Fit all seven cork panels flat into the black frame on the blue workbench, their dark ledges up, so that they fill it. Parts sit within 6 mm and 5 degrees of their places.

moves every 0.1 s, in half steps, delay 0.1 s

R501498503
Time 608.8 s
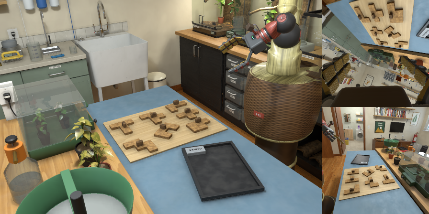C527 R560605562421558518509541409132e645490617

B500502497
B500507488
B501515476
B502523463
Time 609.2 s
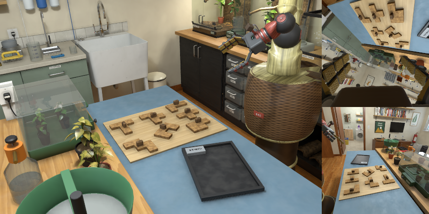C527 R560605564421558520507541409132e647490615

B503531451
B504537440
B505543432
R502496501 B506547425
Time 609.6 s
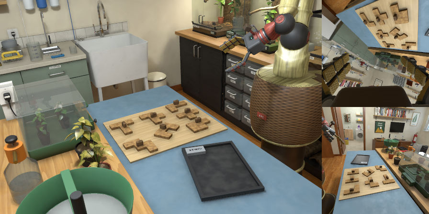C527 R560605566425558533492541409132e654490603

B506550420
B506551417
B506552416
B507552417
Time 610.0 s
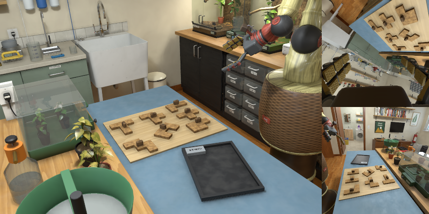C527 R561605569436558551470541414132e661490584

B507550420
B506546425
B505541433
B504536442
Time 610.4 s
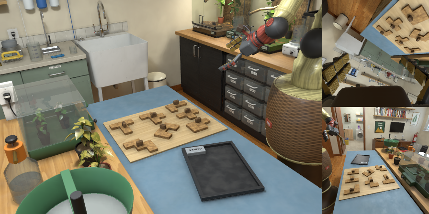C527 R562605572447558561454541421132e663490566

B503530452
B501523463
B501515476
B500507489
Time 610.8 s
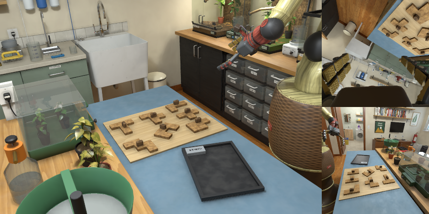C527 R563605573454558567446541427132e663490556

hold
hold
hold
hold
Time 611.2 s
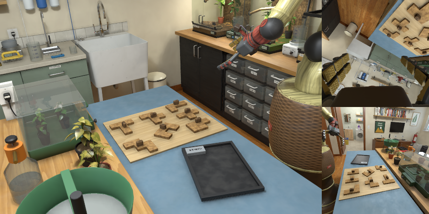C527 R563605574454558567446541427132e663490556

R491494496496504505460
R480488496494510510460
R465482495489516517460
R454480490485522522500
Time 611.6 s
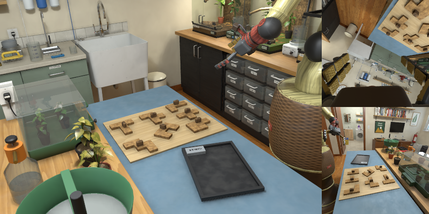C527 R559604573454558568439535429127e660490554

R439476486481528527460
R429472484478532532460
R422470485477536536460
R422472485476536538460
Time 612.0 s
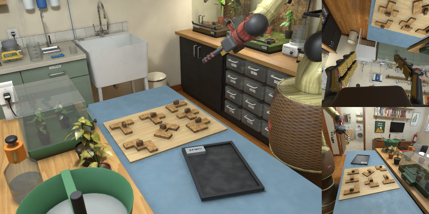C527 R545599569458559569419510442093e649491550

R422474485476536538460
R424478486476536538460
R423480488476536538460
R424482491475536540466
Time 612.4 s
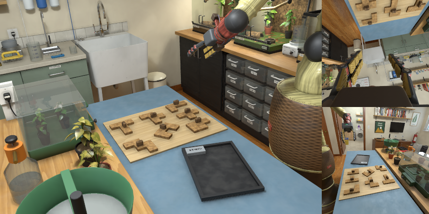C527 R526595565461560570408476470061e637493546

R424484491475536540500
R426486491476536538500
R426488491476536538500
R428492492478536539500
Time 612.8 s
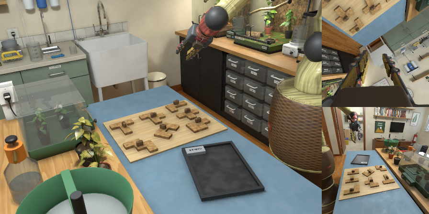C527 R512593563464562570412453496040e624496543

R428494492478536539500
R429496493476538538500
R431496496476538538500
R432500498478538539500
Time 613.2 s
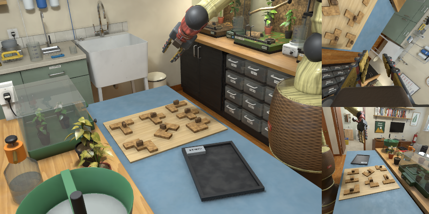C527 R497593562467564569430434528040e612501540

R432502498478536539500
R432504496478536539500
R434504497478538539500
R438506499478538539500
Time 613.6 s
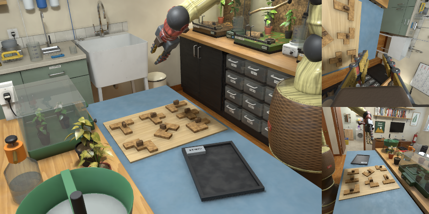C527 R483595560469566568460426554040e600508538

R439510501479538537500
R438510503477538536500
R438512503476538538500
R441514502478538539500
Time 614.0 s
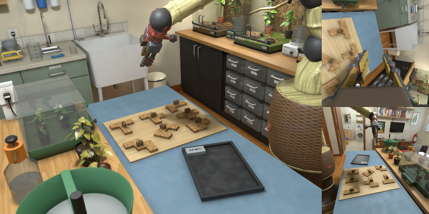C527 R470597560471569566496430571040e589516538

R445518503479538537500
R446516504477540536500
R448518507477540536500
R449520508479540537500
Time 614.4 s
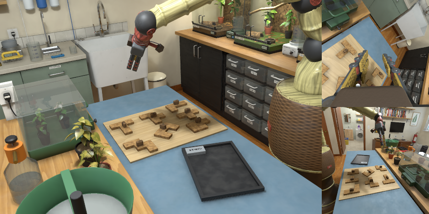C527 R458602561472572564534446577040e579525537

R452522506479538537500
R455522505477540536500
R458522509478540534500
R459524511478540534500
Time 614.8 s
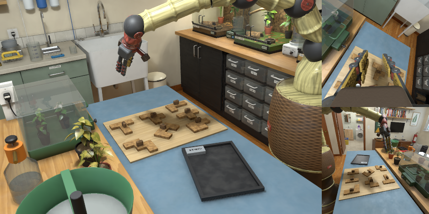C527 R447608562472575560569472567040e570534538

R466524510481536531500
R471520508482532529500
R478514506485526522500
R484512508488520519500
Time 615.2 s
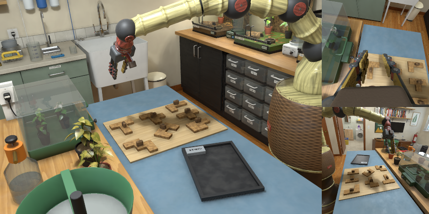C527 R441612563472577558584491553040e565542539

R489508506490514513500
R493506506494510510500
R498500504496506505500
hold
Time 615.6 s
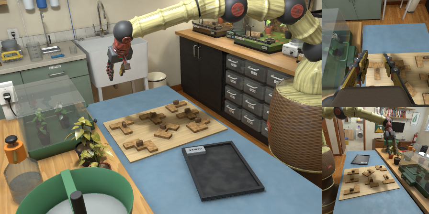C527 R439614564472578556589500546040e563544540

hold
hold
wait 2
R504494502
R507492505
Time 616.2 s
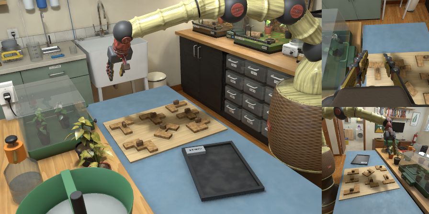C527 R439614564471578556589500546040e563544540

hold
hold
hold
hold
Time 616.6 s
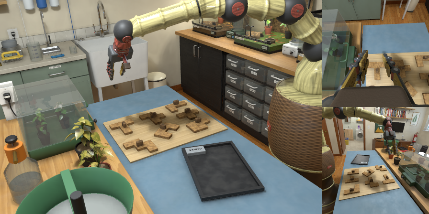C527 R439613564471578556589500546040e564544540

R504498502
R504502502e490528498
R504512502e487538499
R504526502e488550497
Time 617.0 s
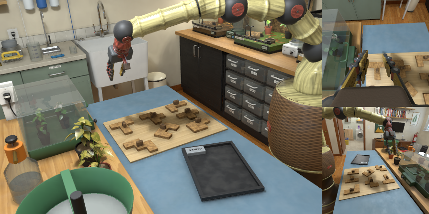C527 R439615564471578556589500546040e564546540

R504534502e488556497
R504544502e490568498
R504554502e490572498
R503560503e487572499
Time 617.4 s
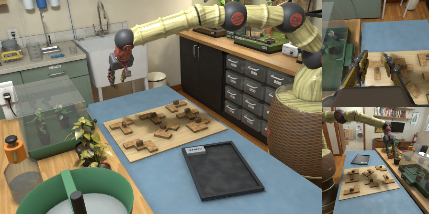C527 R439624564471578556589500546040e564555540

R503554503e488568497
R503546503e490564498
R504538502e490560498
R506538502e490560498
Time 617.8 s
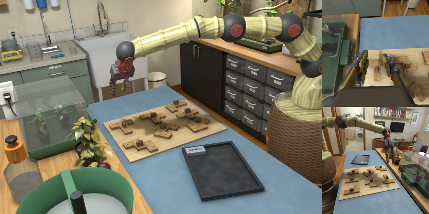C527 R439636564471578556589500546040e563565540

R504540502e490562498
R504542502e490564498
R502544501e490564498
R504542502e490562498
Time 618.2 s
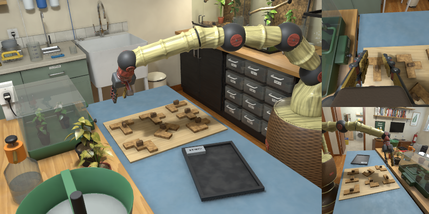C527 R439645564471578556589500546040e563574540

R504540502e490560498
R504540502e490560498
R503538503e490558498
R501536503e490556498
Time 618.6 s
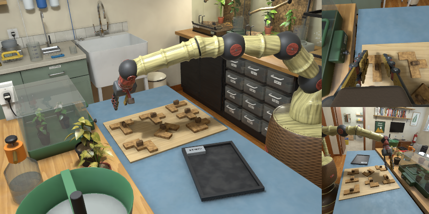C527 R440653564471578556589500546040e563583540

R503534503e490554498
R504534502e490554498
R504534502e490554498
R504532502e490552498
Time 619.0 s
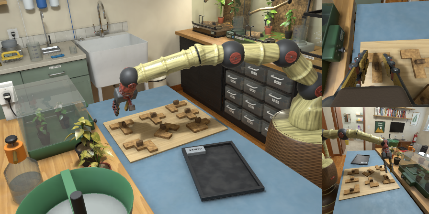C527 R440661564471578556589500546040e563591540

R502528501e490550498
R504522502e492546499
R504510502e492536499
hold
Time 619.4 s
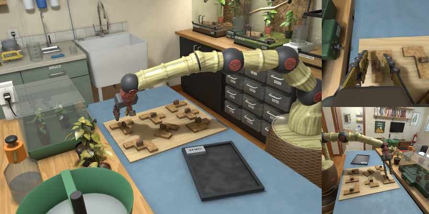C527 R440666564471578556589500546040e564597540

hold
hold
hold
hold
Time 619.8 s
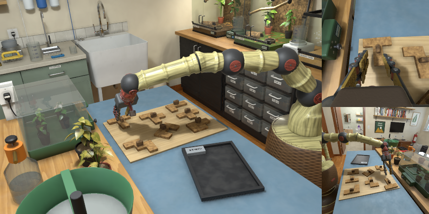C527 R440666564471578556589500546040e564597540

R498498514500498500500
R494498530499496502500
R492498546499494502500
R490496552499494502500
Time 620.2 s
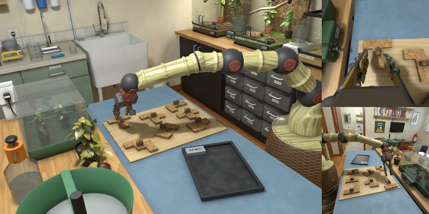C527 R438666569470578555588500548040e564597543

R492496546500494500500
R494496532
hold
R502496505
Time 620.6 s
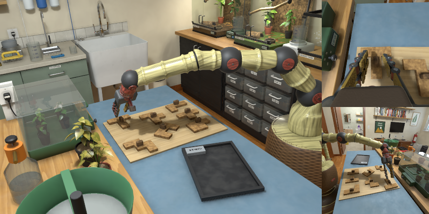C527 R436666575468578554586500550040e563597546

R504496502
hold
hold
R502508501500500500488
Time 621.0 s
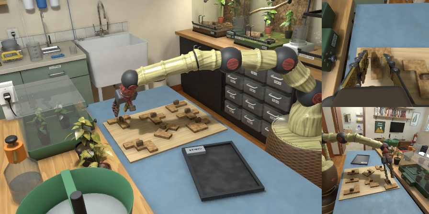C527 R436666576468578554586500550040e563597546

R502520501
R504532502
R504534502
R504528502
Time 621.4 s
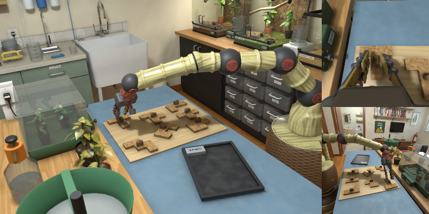C527 R436673575469578555587500550028e562599546

R502520501501498503500
R502508501
R504500502500500500500
hold
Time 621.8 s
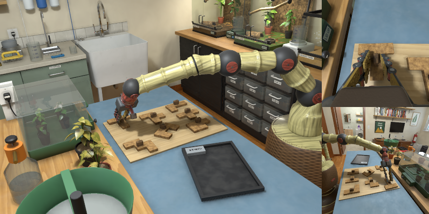C527 R436675575467577555586500551028e562600546

R503498503500500500479
hold
R504494502
hold
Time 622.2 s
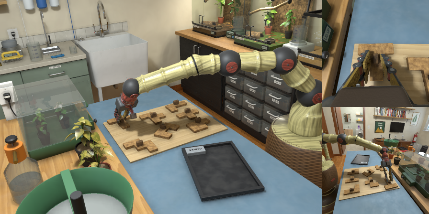C527 R436675576467577555586500551028e562600546

hold
hold
hold
hold
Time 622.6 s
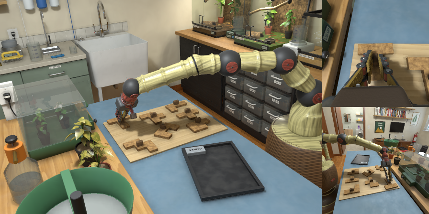C527 R436675575468577555586500551015e562600546

hold
hold
R504494502
R504484502
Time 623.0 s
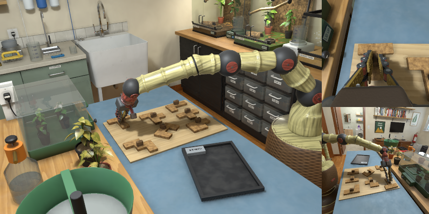C527 R436675575468577555586500551015e562600546

R504472502
R504456502
R504450502
R504450502
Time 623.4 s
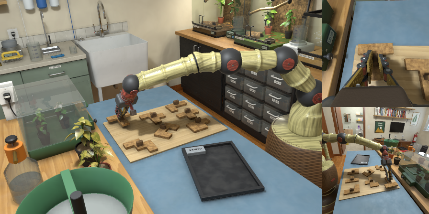C527 R436667575467577555586500551015e563597546

R503462503
R503478503
hold
R502496501
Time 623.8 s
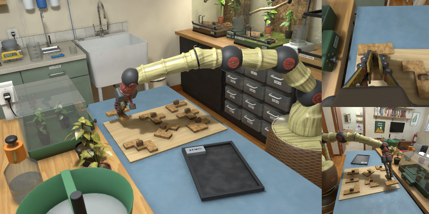C527 R436664576468577555586500551015e564596546

hold
hold
hold
R507484494500496500500
R509474482500488500500
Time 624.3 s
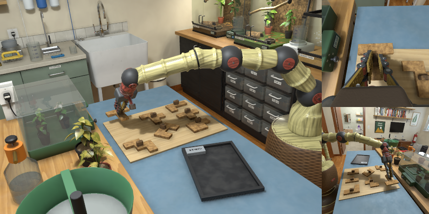C527 R436663575467577554585500552015e564595546

R516466466500476500500
R522472451498468499500
R531480435498456499500
R536486422500448500500
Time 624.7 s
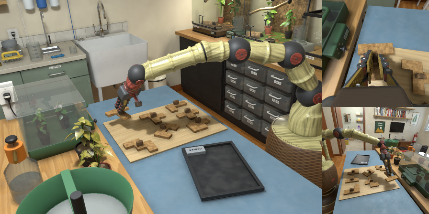C527 R441658563454577544569500572015e574584545

R545490417500444500500
R548492414500442500500
R552496415498442499500
R556498415499442497500
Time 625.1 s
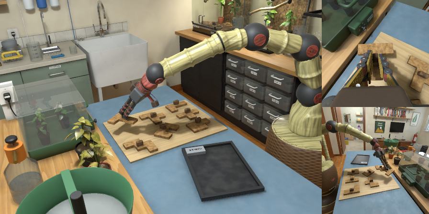C527 R450657546440577523536500593015e590571544

R560496416499442497500
R566498417501440498500
R568498422500442500500
R569498425498446499500e541472506
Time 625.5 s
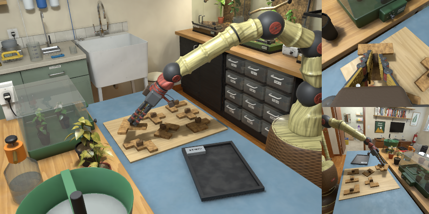C527 R462657531436577501501499600015e602562545

R568496428499448497500e536482506
R570498429499448497500
R577496428499446497500
R587498425498442499500
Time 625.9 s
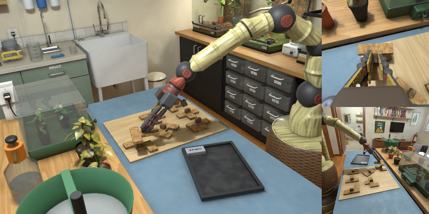C527 R478658515441577476462499592015e612558546

R593496421500440500500
R599496421500440500500
R603496421499440497500
R607498423499438497500
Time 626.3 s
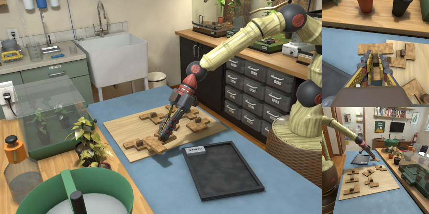C527 R495658501453577457432499573015e623559547

R611498422499438497500
R615496424499438497500
R621496426499440497500
R624500429499440497500
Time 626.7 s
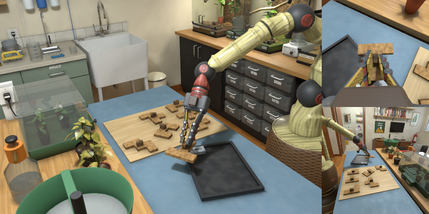C527 R518658486474578442408499540015e629559547

R622502433499442497500
R621506435499444497500
R617512440499448497500
R608516447498454499500
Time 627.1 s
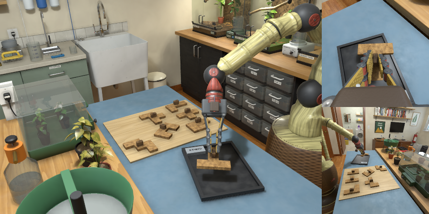C527 R544660472500578437400499500015e634559546

R590522459498462499500
R568530470499470497500
R544534481499480497500
R521532491
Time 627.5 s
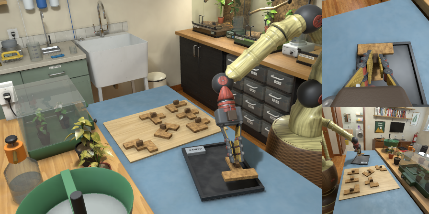C527 R557667466512577438402500482015e634561544

R509518499
R504506502
hold
hold
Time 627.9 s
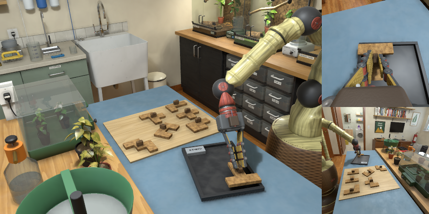C527 R557669466512577438402500482015e633562544

Re501518498
Re501518498
hold
hold
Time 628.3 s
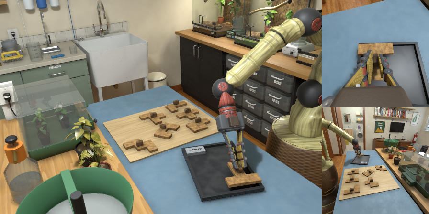C527 R557669466512577438402500481015e634563544

R497498501
R494498500499500497500
R491498496
R491498496499500497500
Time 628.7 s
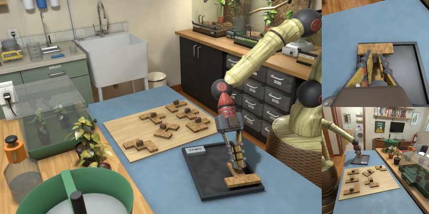C527 R556669465513577437402501481015e632564543

R494500498
R499502502
R502502501
R504502502
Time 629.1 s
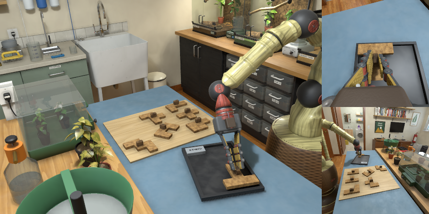C527 R555670465513577437402502482015e630564543

R502504501
R502506501
R502506501
R504506502
